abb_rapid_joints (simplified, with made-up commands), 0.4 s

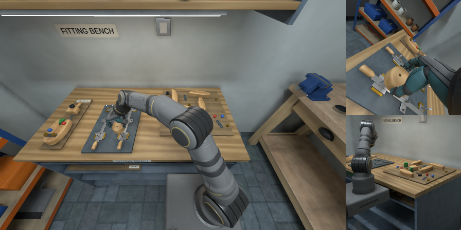R joints -39 34 11 77 26 43 -56, 382 450 107, 1 0 -100, 5 100 0, 53, tips 13 6 105, 18 70 105, 3 72 105. Torso joints 474. Base. Head 0 49. Camera 18 160 622, 65 0 -76, 0 -100 0
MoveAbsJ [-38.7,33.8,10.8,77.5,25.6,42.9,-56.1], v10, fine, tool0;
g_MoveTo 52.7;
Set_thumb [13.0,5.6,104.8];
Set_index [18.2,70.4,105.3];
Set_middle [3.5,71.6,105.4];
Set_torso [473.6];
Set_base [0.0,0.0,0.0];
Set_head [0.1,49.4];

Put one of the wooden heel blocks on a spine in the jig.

MoveAbsJ [-38.9,35.5,11.0,75.9,26.6,43.4,-58.1], v30, fine, tool0;
g_MoveTo 37.8;
Set_thumb [13.9,22.3,103.7];
Set_index [17.8,58.7,104.4];
Set_middle [3.5,65.9,104.6];
